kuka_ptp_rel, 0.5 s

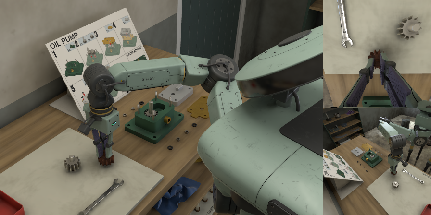R joints 45 111 -73 114 -64 96 -28, 615 125 68, 0 0 -100, 98 21 0, 12. Torso joints 582. Base. Camera -154 598 848, 61 -55 -57, -67 -75 1

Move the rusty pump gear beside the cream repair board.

PTP_REL {A1 -0.04, A2 -0.27, A3 -0.51, A4 0.22, A5 -0.39, A6 -0.36, A7 0.03}
GRIP(28.0)
